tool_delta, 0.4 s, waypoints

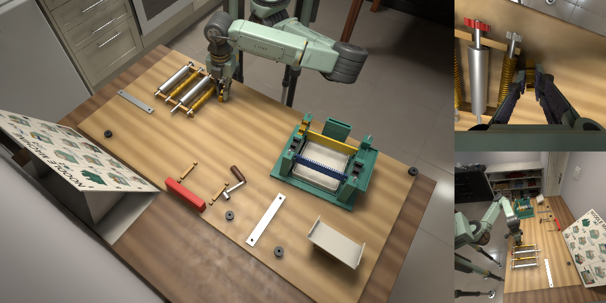R -41 753 749, 0 100 0, 94 0 -35, 15. Base. Camera 795, -3 83 55, 100 3 0

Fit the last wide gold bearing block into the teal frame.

R499502480500500498485 B500500500
